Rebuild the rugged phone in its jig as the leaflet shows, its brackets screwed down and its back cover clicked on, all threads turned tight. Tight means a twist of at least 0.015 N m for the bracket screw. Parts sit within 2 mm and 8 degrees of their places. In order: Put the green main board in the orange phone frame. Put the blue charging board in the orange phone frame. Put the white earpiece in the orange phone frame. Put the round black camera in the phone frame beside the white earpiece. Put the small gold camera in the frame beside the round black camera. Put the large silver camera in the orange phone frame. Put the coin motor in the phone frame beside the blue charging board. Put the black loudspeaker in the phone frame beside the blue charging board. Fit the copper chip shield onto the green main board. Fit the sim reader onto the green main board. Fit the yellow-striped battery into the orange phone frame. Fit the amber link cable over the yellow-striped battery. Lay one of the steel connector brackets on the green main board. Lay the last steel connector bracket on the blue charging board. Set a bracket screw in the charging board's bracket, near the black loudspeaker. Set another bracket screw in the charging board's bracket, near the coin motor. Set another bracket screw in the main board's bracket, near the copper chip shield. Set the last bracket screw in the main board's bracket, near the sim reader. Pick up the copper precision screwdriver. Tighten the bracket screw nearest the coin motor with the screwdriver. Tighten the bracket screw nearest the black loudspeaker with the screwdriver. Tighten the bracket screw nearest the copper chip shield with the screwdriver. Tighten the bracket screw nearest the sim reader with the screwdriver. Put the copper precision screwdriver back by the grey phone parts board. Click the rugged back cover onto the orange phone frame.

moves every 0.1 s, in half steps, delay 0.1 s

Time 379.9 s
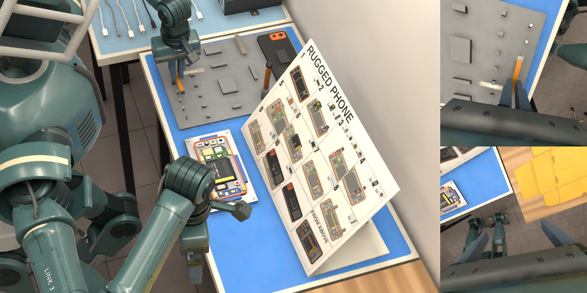C552 R494781407500600500514500401110e456756350 L484831553501600501405501470008e438771608

L550500391
L550500391
L551500389
L552500390
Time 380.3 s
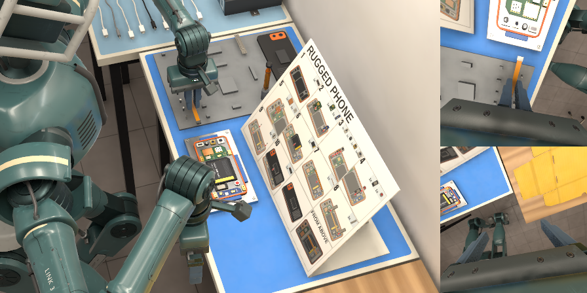C552 R494781407500600500514500401110e456756350 L494831529501600501405501470008e462776593

L552500390
L552500392e576504405
L547500398e562502407
L541500411e548502416
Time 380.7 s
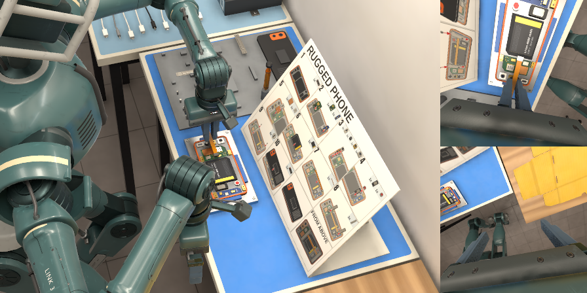C552 R494781407500600500514500401110e456756350 L504831509500600501405501470008e475778577

L534502427e535500430
L527504444
L518506464
L511508481
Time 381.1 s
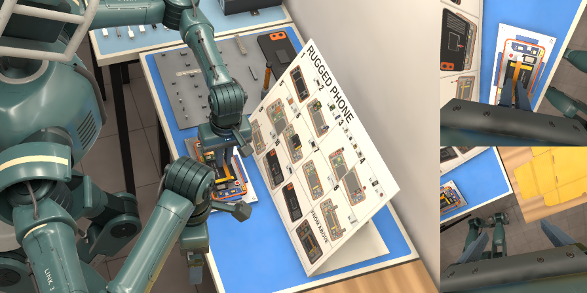C552 R494781407500600500514500401110e456756350 L511831492501600501405501470008e483778562

L503506493
hold
hold
L500500500
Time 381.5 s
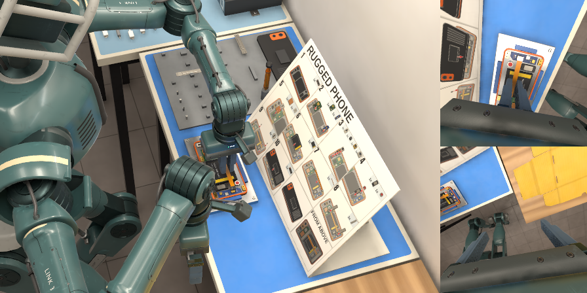C552 R494781407500600500514500401110e456756350 L512832489501600501405501470008e484778559

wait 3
L500506500
L500512500500498500500
L500514500
L501510498
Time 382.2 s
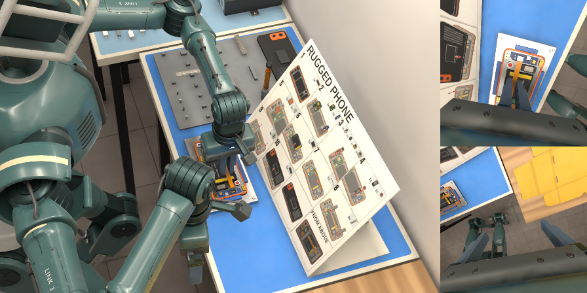C552 R494781407500600500514500401110e456756350 L512834489501600501405501469008e483779559

L501506498
hold
hold
L500502500499500502508
hold
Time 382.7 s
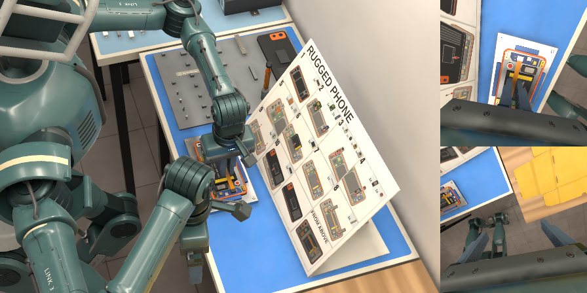C552 R494781407500600500514500401110e456756350 L512835489501600501405501469008e483780559

L500502500500500500500
hold
L502498501
L502492501
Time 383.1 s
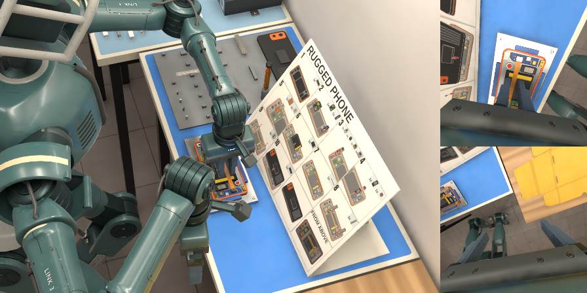C552 R494781407500600500514500401110e456756350 L512835489501600500405501469016e483780559

L502490501
hold
hold
L500500500500500500497
hold
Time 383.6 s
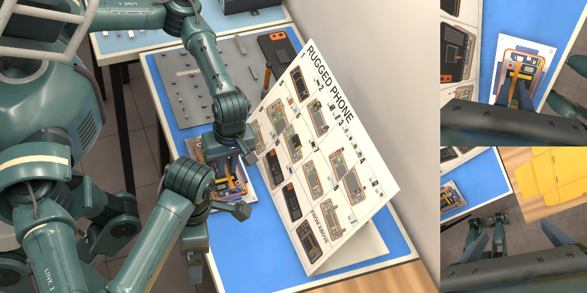C552 R494781407500600500514500401110e456756350 L512834489501600500405501469016e484779559

L500500500500500500497
L500500500500500500497
hold
L500500500500500500497
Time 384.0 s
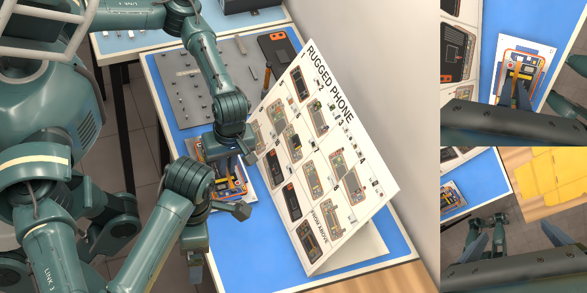C552 R494781407500600500514500401110e456756350 L512834489501600500405501469010e484779559

hold
L500500500500500500497
L500502500
L500506500
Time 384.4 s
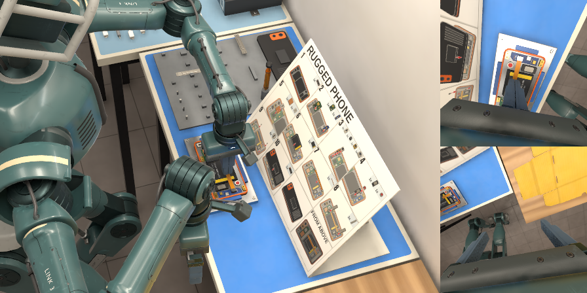C552 R494781407500600500514500401110e456756350 L512834489501600500405501469000e484779559

L500512500
L500516500
L498518499
hold
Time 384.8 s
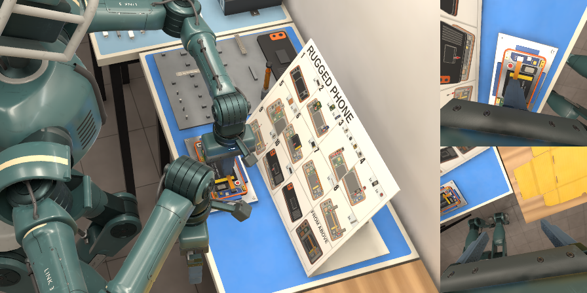C552 R494781407500600500514500401110e456756350 L512835489501600500405501469000e483780559

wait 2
L499510502
L499502502
L499490502
L497480507500496500518
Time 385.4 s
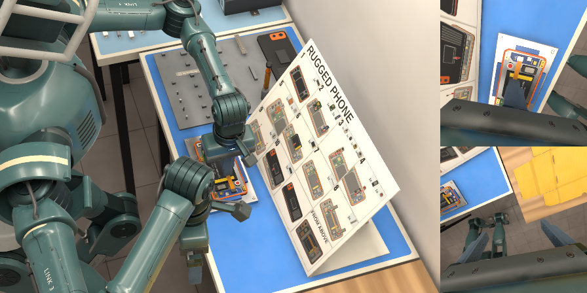C552 R494781407500600500514500401110e456756350 L512835489501600500405501469000e483780559

L489480530500484500500
L479488558500470500500
L470496585500454500500
L462498601500444500500e448498593
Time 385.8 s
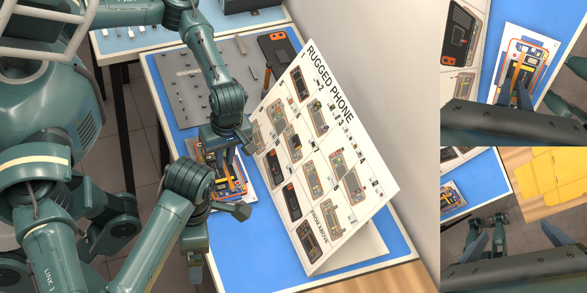C552 R494781407500600500514500401110e456756350 L510832496501600500409501459018e481779565

L459500609499442502500e436496597
L458502612499440502500e427494593
L458502612501438503500
L459500613502438501500
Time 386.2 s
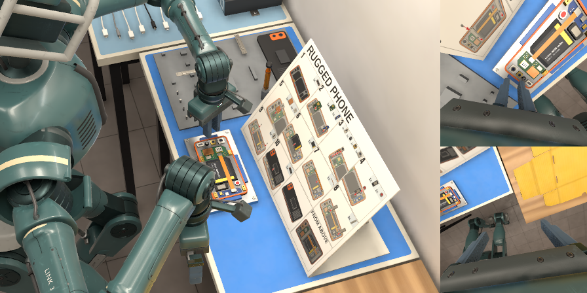C552 R494781407500600500514500401110e456756350 L501832522501600500439501421018e464778591

L459500615500438500500
L459500613500438500500
L462500608501440503500
L464500602501444503500
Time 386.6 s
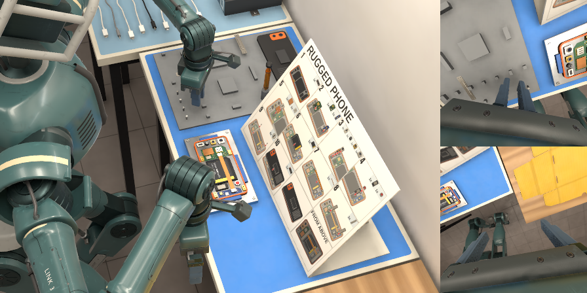C552 R494781407500600500514500401110e456756350 L493831547501600500481500402018e442775606

L468500589500452500500
L472502575500460500500
L478504560500468500500
L484508546502476501500
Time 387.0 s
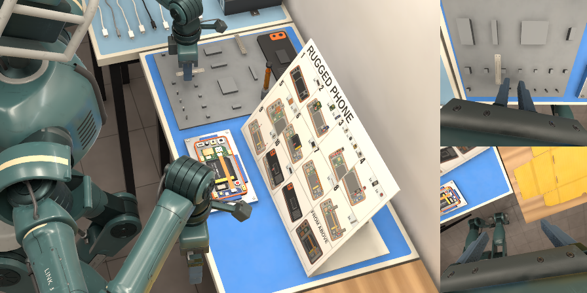C552 R494781407500600500514500401110e456756350 L487832563500600500513500401018e428772611

L491512531502484501500
L495514515500492500500
L498510504
hold
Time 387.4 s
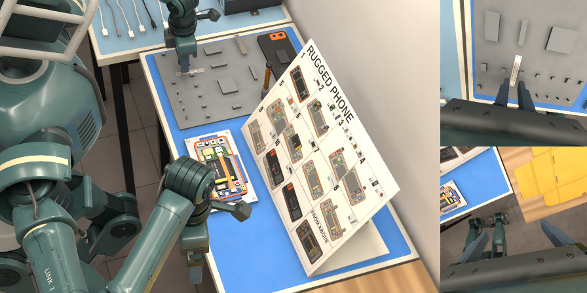C552 R494781407500600500514500401110e456756350 L484834570500600500525500403018e422770612

hold
hold
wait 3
L500512500500500500497
L500522500
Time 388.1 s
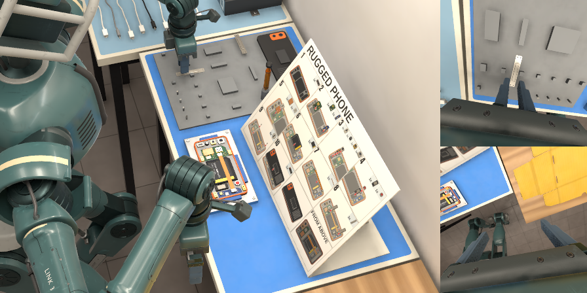C552 R494781407500600500514500401110e456756350 L484834570501600500525500403018e422770612

L500522500500500500497
L502516501500500500497
L500510500
L500506500
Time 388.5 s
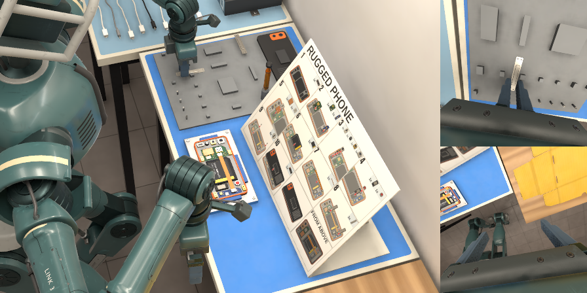C552 R494781407500600500514500401110e456756350 L485839570500600500525500403012e423772612

hold
hold
hold
L500502500500500500497
hold
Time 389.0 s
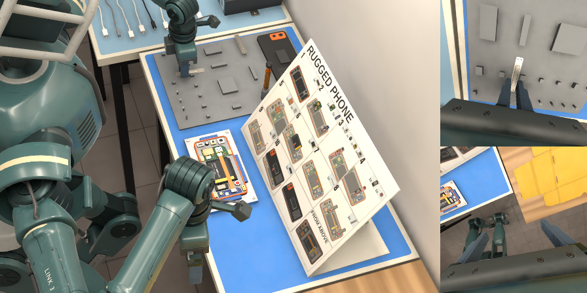C552 R494781407500600500514500401110e456756350 L485839570500600500525500403012e423772612

L500502500500500500497
hold
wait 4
L500490500
L502478496
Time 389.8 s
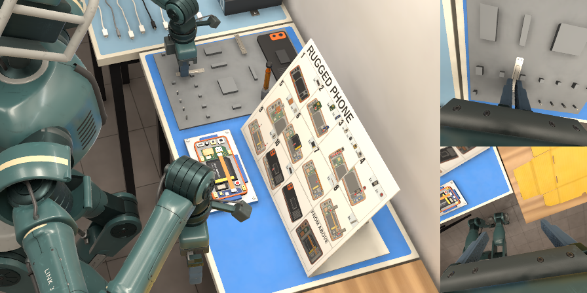C552 R494781407500600500514500401110e456756350 L485839570500600500525500403007e423772612

L505466478
L512462453e535498495
L521474422500498500500e567506486
L527490398e593524471
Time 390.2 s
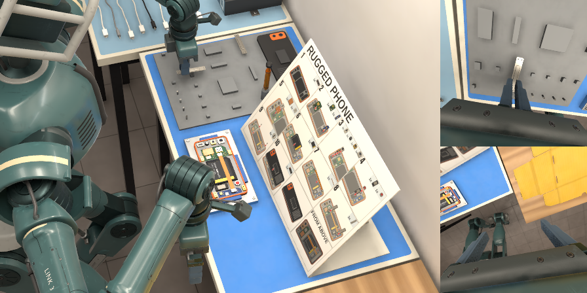C552 R494781407500600500514500401110e456756350 L486833565501600500525500403007e426771611

L528498390500498500500e603530460
L529500388500496500500e605528450
L529500388
L529500388500498500500
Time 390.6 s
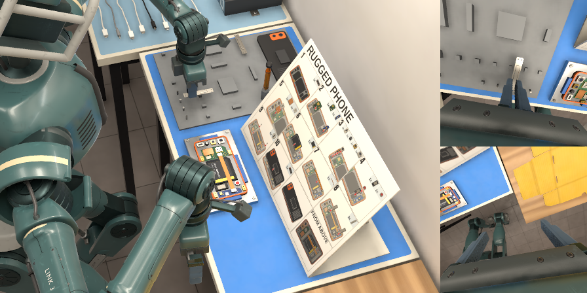C552 R494781407500600500514500401110e456756350 L491831543501600501527501404007e447777603

L529500388500498500500
L530500391498498499500
L526500400498498499500
L524500410
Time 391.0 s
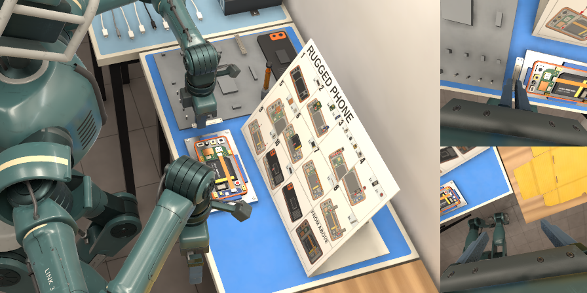C552 R494781407500600500514500401110e456756350 L497831519500600501529500404007e466782587

L519502427500498500500e544502439
L514504443e532498453
L509506465
L505508483
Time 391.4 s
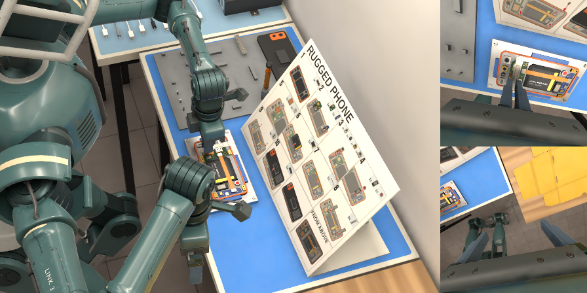C552 R494781407500600500514500401110e456756350 L501832501500600501530501405007e477783571

L503506493
hold
hold
hold
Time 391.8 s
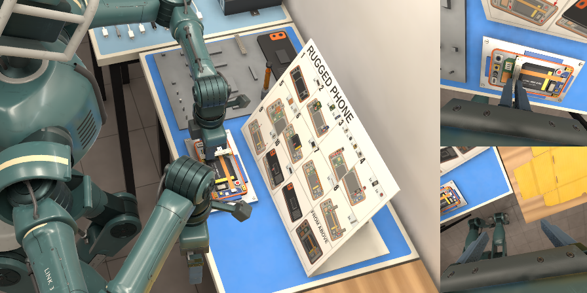C552 R494781407500600500514500401110e456756350 L502833500500600501530500405007e477783570

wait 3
L499504502
L499508502
L500510500
L502508501
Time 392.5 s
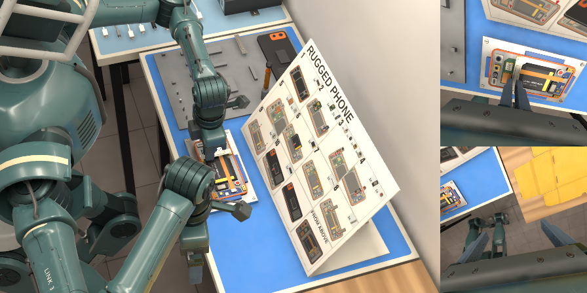C552 R494781407500600500514500401110e456756350 L502834500500600500530500405007e477784571

L500506500
hold
hold
L500502500500500500508
hold
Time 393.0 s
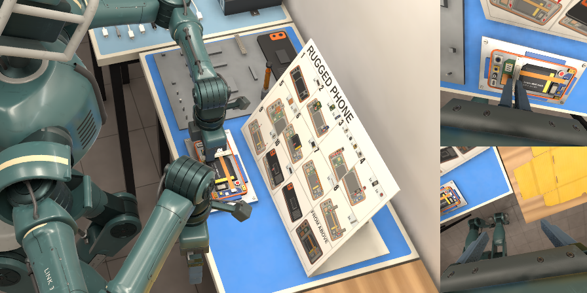C552 R494781407500600500514500401110e456756350 L502835500501600501530500405007e477784571

hold
hold
L500494500
L500486500
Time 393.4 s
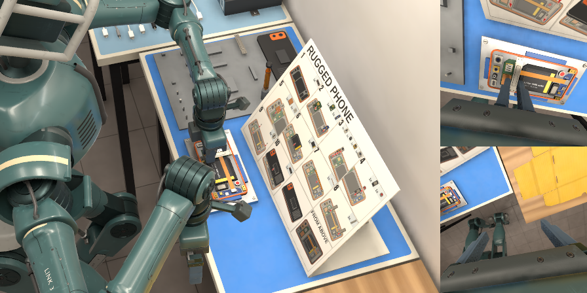C552 R494781407500600500514500401110e456756350 L502835500500600501530500405015e477784571

L501482503500498500500
L500488504500496500500
L504492517500492500503
L508496536500484500500
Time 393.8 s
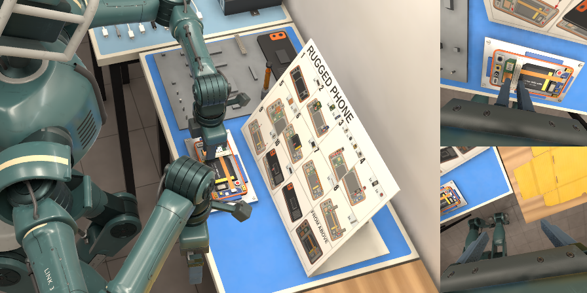C552 R494781407500600500514500401110e456756350 L502832501501600501532500405015e477783572

L512498562500472500500
L515500585500460500500
L519500602500452500500
L520500614500446500500
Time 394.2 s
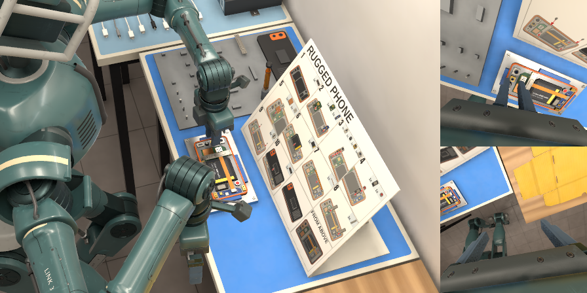C552 R494781407500600500514500401110e456756350 L505832513501600501549500413018e472783580

L522500619500444500500
L522500619500444500500e443484556
L522500621500444500500e446480549
L523500621500444500500
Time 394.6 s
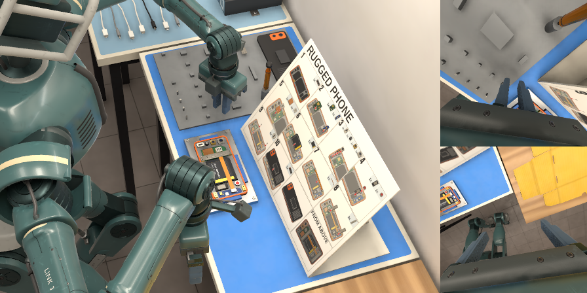C552 R494781407500600500514500401110e456756350 L510832541500600500583500444018e456779596

L523500621500444500500
L522502619500444500500
L522500619502444501500
L522500614502446501500
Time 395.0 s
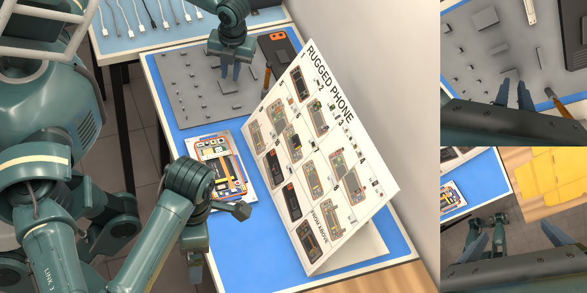C552 R494781407500600500514500401110e456756350 L515832567500600500599500483018e448778602

L520500605501452498500
L517500590501458498500
L514502574502466501500e497490503
L511504559502472501500
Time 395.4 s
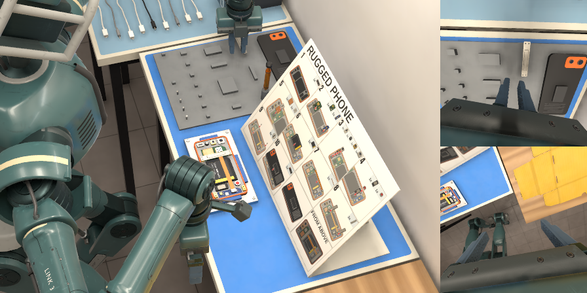C552 R494781407500600500514500401110e456756350 L519832586500600500599500514018e446777603

L508504543500480500500
L505506524500488500500
L504508511
hold
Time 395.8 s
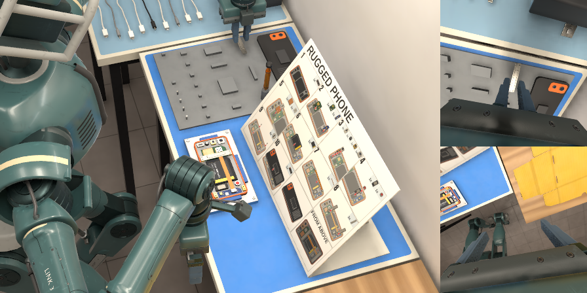C552 R494781407500600500514500401110e456756350 L521833596500600500595500530018e446776603

L500502500
hold
hold
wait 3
L500508500500500500497
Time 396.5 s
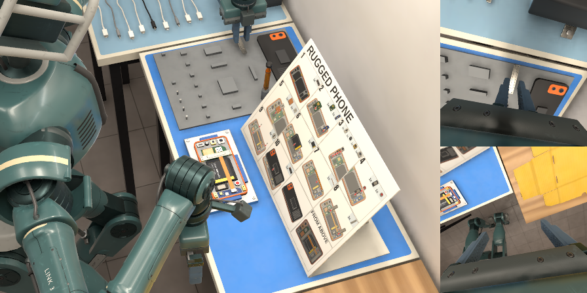C552 R494781407500600500514500401110e456756350 L521833596500600500595500530018e446776603

L500514500
L500516500500500500497
L500512500501500498497
L500510500
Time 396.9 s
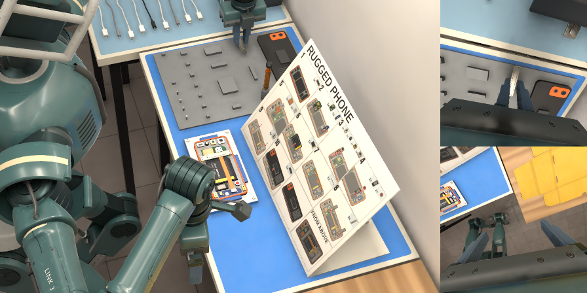C552 R494781407500600500514500401110e456756350 L521836596500600500595500530012e446777603

L499508502
L500504500
hold
L500502500500500500497
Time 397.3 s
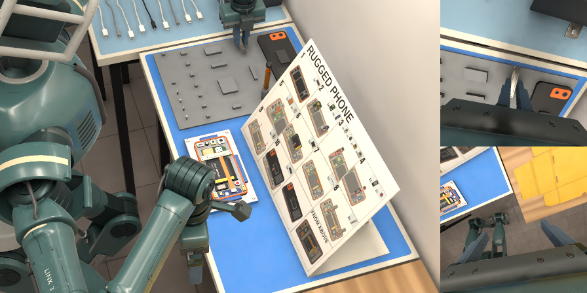C552 R494781407500600500514500401110e456756350 L521837596501600501595499530012e446778603

hold
L500502500500500500497
hold
hold
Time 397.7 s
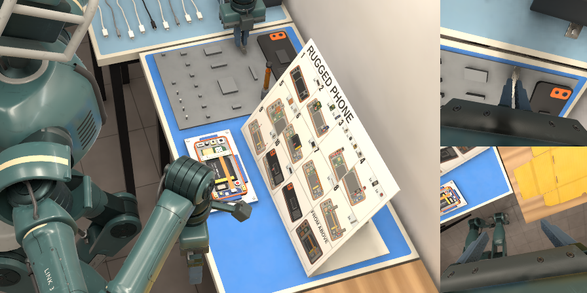C552 R494781407500600500514500401110e456756350 L521837596501600501595499530007e446778603

hold
L500488500
L497476497500502500500
L485472474500510500500
L469476447500520500500
L453486423500532500500
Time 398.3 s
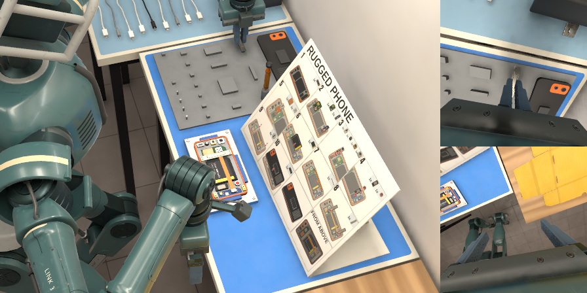C552 R494781407500600500514500401110e456756350 L520833594501600501596499527007e445777604

L443494405499540502500
L438500397499542502500
L440500393499542502500e492500503
L448502390499542502500e511502496
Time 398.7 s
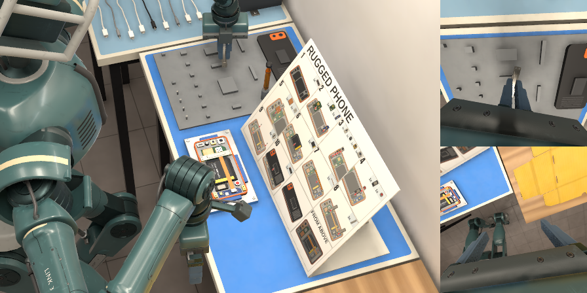C552 R494781407500600500514500401110e456756350 L507831573501600501600499497007e439776606

L461500385497544501500e530506487
L478500381497546501500
L494500379500546500500
L510500382500544500500
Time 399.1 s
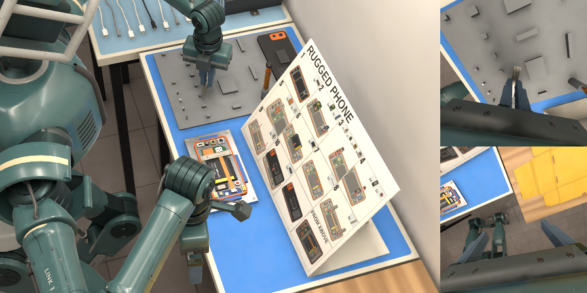C552 R494781407500600500514500401110e456756350 L499831548500600500593500464007e449779601

L521500382500542500500
L528500381500542500500
L530500382500542500500
L530500382498542499500e579500410
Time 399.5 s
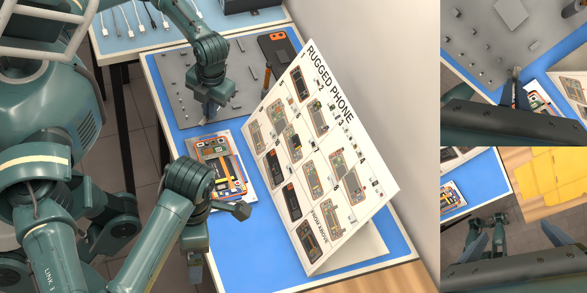C552 R494781407500600500514500401110e456756350 L504831523501600501578500437007e468783584

L530500382498542499500
L528500386500542500500
L527500388500542500500
L523500401498536499500
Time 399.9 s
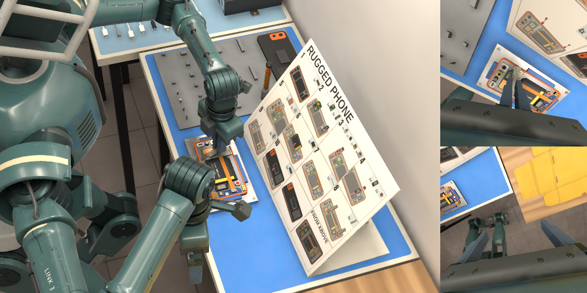C552 R494781407500600500514500401110e456756350 L509831497500600501554501416007e481783563

L522500414498530499500
L518502429498524499500
L512504447498520499500
L508506466498512499500
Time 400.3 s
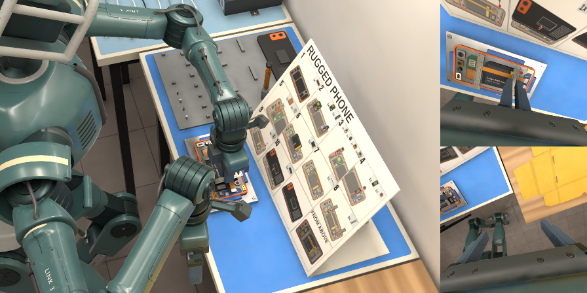C552 R494781407500600500514500401110e456756350 L513832481500600500537500407007e485782551

L505508483501506498500
L503506493
hold
hold
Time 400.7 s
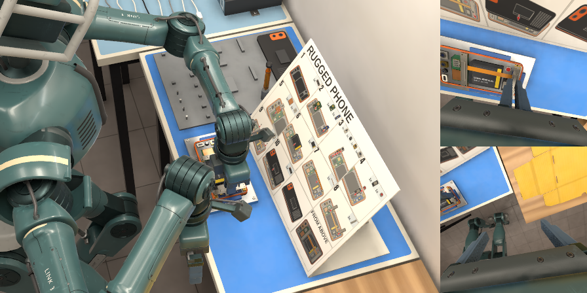C552 R494781407500600500514500401110e456756350 L514833476501600501531500405007e486782546

hold
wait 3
L500504500
L500508500
L500510500
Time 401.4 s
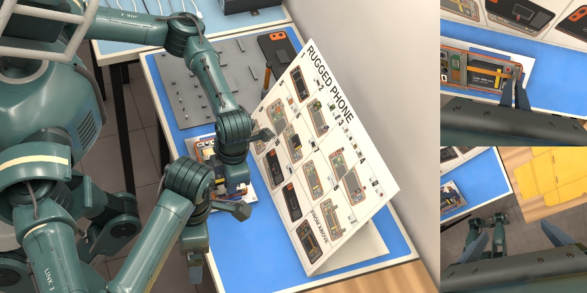C552 R494781407500600500514500401110e456756350 L514833476501600501531500405007e486783546

L500508500
L500506500
L500502500
hold
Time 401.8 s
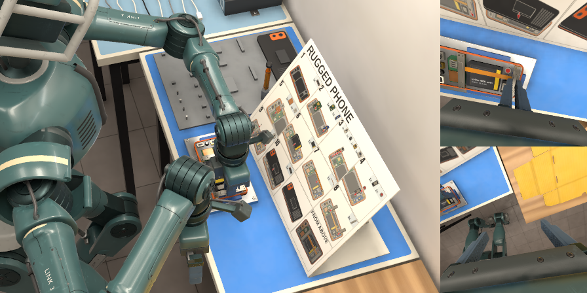C552 R494781407500600500514500401110e456756350 L514835476501600501531500405007e485783546

hold
L500502500500500500508
hold
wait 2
L500494500
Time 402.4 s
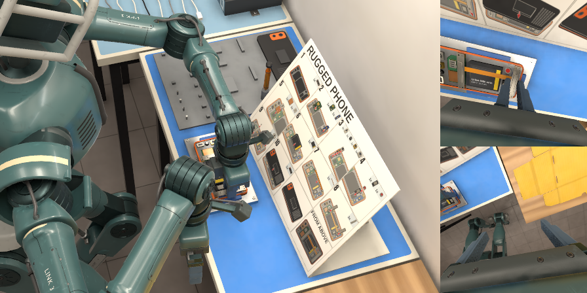C552 R494781407500600500514500401110e456756350 L514835476501600501531500405015e485784546

L500486500e503486503
L499482502
L498488504
L493494517499500502509
